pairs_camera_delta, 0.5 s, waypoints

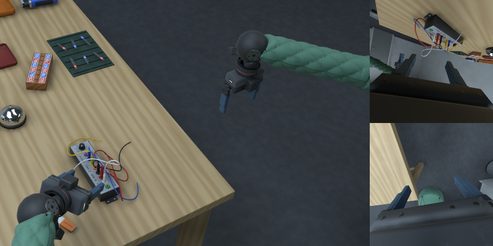R 161 -65 1591, -12 70 70, 79 -36 50, 110. L -250 147 1325, 31 -23 92, -91 -37 21, 75. Camera 1214, 12 -70 -70

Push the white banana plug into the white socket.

R: position x=+0 y=+0 z=+0 | L: position x=-4 y=-4 z=-20 rotation rx=+0.0 ry=+0.1 rz=+0.1
